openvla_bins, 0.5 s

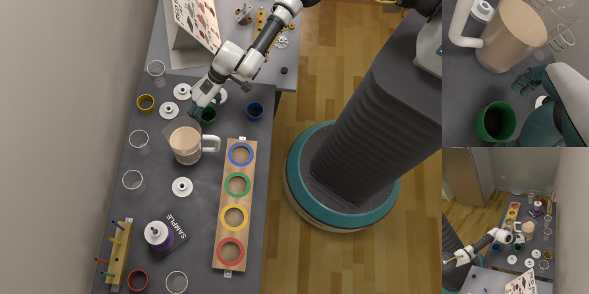R -45 -125 1330, 0 35 94, -76 61 -23, 76, tips 15 1 125, 24 92 126, 6 93 125, -10 40 66, -22 39 60. Base. Camera 1275, 0 -36 -93

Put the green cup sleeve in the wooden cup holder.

128 130 136 128 128 128 190 128 131 128 128 125 128 128 124 128 128 128 128 128 128 128 128 128 128
